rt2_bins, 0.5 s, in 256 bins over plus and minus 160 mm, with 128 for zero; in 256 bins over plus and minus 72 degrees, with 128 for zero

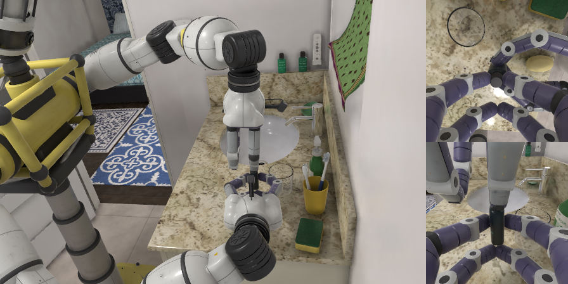R 806 -113 974, -5 96 -27, 100 5 -1, 16, tips 30 -20 234, 29 22 234, -29 7 234, -29 -11 234. L 781 -97 1061, -9 -2 -100, 5 -100 2, 17, tips 30 20 235, 29 -22 235, -29 -10 235, -29 12 235. Camera 909 -918 1657, -21 82 -53, 98 16 -14

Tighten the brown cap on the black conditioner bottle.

0 128 128 128 128 128 128 254 128 128 128 128 128 128 128 128 128 128 128 128 129 131 128 128 128 114 255 128 109 118 128 156 113 128 155 111 128 101 112
